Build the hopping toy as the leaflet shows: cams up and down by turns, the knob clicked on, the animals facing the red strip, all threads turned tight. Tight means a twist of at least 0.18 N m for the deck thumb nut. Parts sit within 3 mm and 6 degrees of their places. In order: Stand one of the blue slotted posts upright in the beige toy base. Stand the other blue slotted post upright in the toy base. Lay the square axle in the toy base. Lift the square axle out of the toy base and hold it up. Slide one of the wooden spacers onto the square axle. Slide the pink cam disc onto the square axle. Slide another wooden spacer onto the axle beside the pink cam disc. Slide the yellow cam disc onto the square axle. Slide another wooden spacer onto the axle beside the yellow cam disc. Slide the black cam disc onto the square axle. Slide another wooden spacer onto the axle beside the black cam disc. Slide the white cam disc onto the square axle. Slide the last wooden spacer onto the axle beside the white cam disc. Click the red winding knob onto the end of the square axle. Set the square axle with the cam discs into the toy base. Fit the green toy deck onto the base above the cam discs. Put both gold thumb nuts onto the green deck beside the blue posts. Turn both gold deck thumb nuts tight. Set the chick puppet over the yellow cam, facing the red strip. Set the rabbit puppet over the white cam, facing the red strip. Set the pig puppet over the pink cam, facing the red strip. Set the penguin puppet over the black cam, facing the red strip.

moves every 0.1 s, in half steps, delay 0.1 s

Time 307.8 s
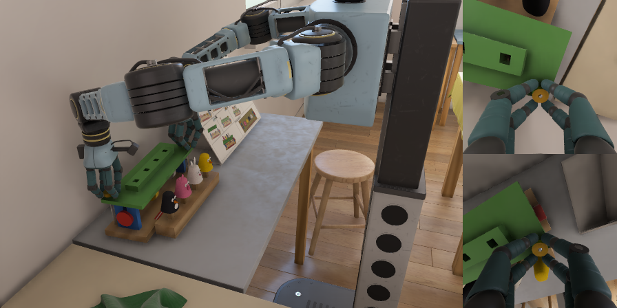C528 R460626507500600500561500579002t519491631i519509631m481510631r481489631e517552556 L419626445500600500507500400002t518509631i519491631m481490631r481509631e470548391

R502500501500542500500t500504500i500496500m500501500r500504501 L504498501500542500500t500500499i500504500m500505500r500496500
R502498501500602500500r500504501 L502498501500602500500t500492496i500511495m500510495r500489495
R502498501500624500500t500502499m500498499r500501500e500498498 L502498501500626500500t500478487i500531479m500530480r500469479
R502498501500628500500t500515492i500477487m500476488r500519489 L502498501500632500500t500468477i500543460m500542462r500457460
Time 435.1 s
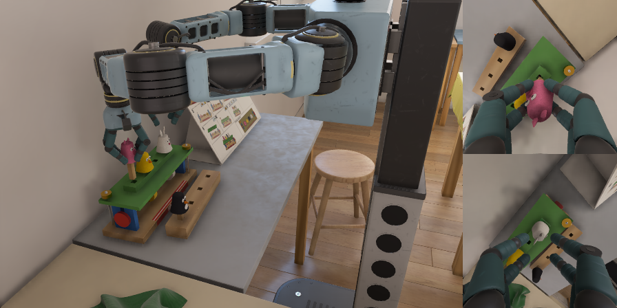C528 R448601495489599500591510540031t519476631i519524631m481524631r481476631e512545546 L432608455500600500408500461013t520513628i519484630m481483630r481517630e471541389

L502512501i502545462m502546461r502453459
Li502545462m502546460r502453459
L502502501t497473485i502545462m502546460r502453459
Li502545462m502546460r502453459
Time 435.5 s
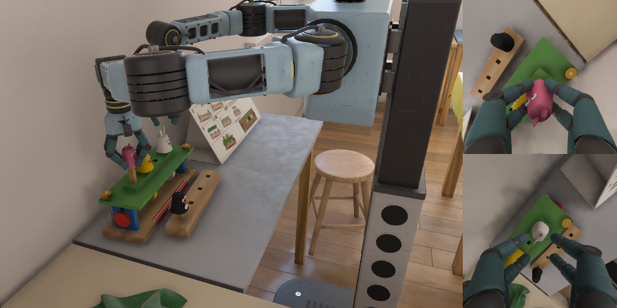C528 R448601495489599500591510540031t519476631i519524631m481524631r481476631e512545546 L432611455500600500408501461013t520514629i519484630m481483630r481517630e471543389

Li502545462m502546460r502453459
Li503545462m502546460r502453458
L502500501i503545462m503546460r502453458
L502506501i503545462m503546460r502453458
L502514501i503545462m503546460r503453458
L502524500i503545462m503546460r503453458
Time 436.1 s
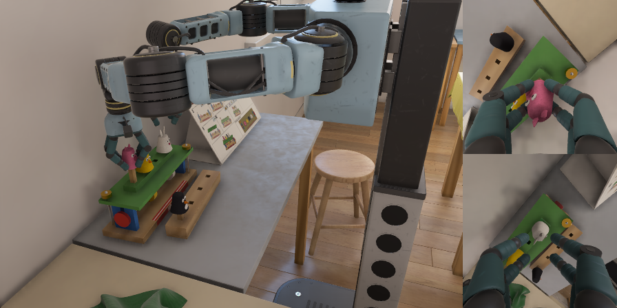C528 R448601495489599500591510540031t519476631i519524631m481524631r481476631e512545546 L433612455500600500408501461013t520514629i519484630m481483630r481517630e471543389

L502532500i503545462m503546460r503453458
L502530501i503545462m503546460r503453458
L504526501t498479490i502537474m502539473r502460472
Lt499493498i501515494m501515494r501484494
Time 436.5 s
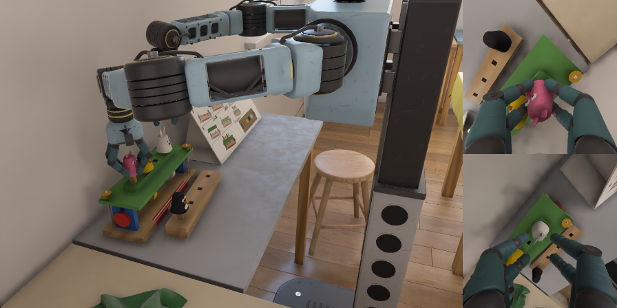C528 R448601495489599500591510540031t519476631i519524631m481524631r481476631e512545546 L433617455501600500408501461013t520514629i519484630m481483630r481517630e470545390

Lt500501500i500499500m500499500r500501500
L502500501t500503500i500497500m500497500r500503500
Lt499504500i500497500m500496500r500503500
Li500498500
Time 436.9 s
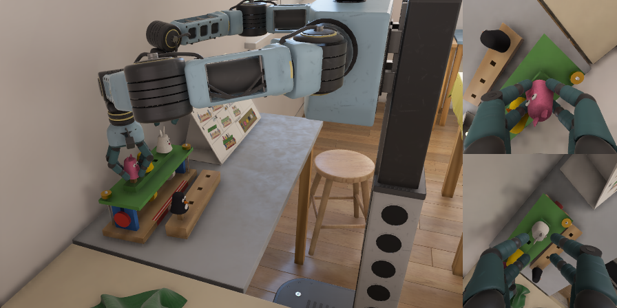C528 R448601495489599500591510540031t519476631i519524631m481524631r481476631e512545546 L433619455500600500408500461020t521517629i519481630m481480630r481520631e470545390

hold
L502500500i500499500
L504498499t500506500i500494500m500495500r500506499
L504490499t499509501i500492500m500494500r500507499
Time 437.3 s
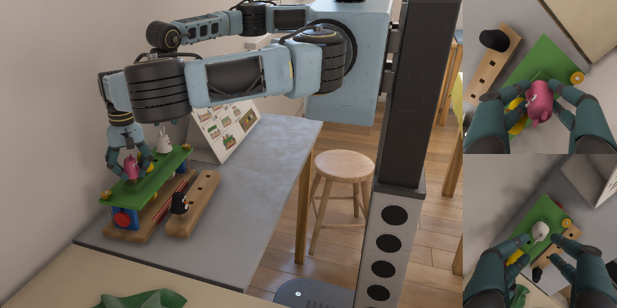C528 R448601495489599500591510540031t519476631i519524631m481524631r481476631e512545546 L432619455500600500408501461024t520519629i519479630m481478630r481522631e470546390

L502476501i500494501r500506500
L502450501m500497501
L504428501t500501501r500501501
L513414493
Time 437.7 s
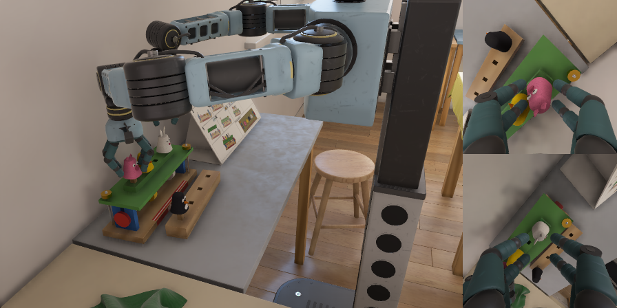C528 R448601495489599500591510540031t519476631i519524631m481524631r481476631e512545546 L433614455500600500408500461039t519527630i519472631m481472631r481528631e471544390

L527416483t500500501
L559452464499498502500
L591498450501496504500
L606550455501494506500
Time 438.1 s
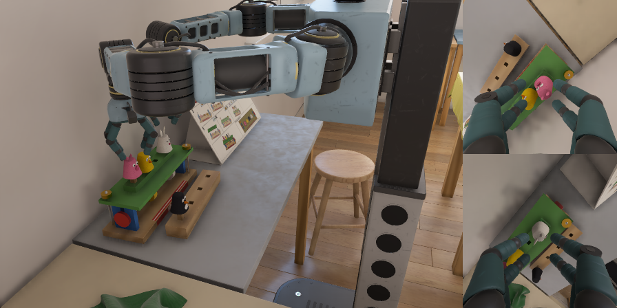C528 R448601495489599500591510540031t519476631i519524631m481524631r481476631e512545546 L439602451499600500408499461040t519528631i519472631m481471631r481528631e473540384

L608586469501494506500e532526447
L602606480501494506500e523526467
L594606487501496506500
L566584492
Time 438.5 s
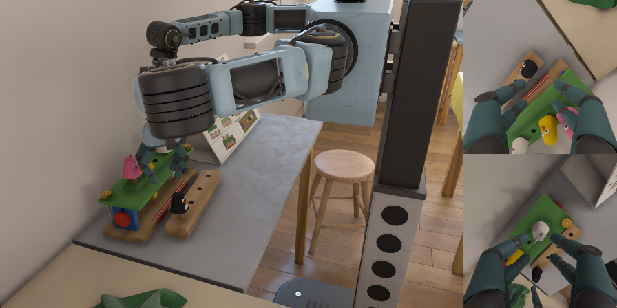C528 R448601495489599500591510540031t519476631i519524631m481524631r481476631e512545546 L456617445494600501410495457040t519528631i519472631m481471631r481528631e480544374

L538556495
L516530498
hold
hold
